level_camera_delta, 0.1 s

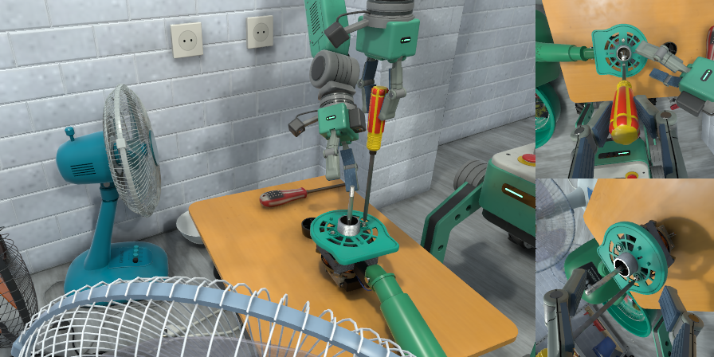R 132 378 710, 3 71 -70, 50 60 63, 81. L 169 229 666, 1 100 1, -52 -1 86, 24. Base. Camera 788, 0 46 89, 100 0 0

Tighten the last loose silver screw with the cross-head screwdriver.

R500500500500500500500 L499500502500438501476 B500500500
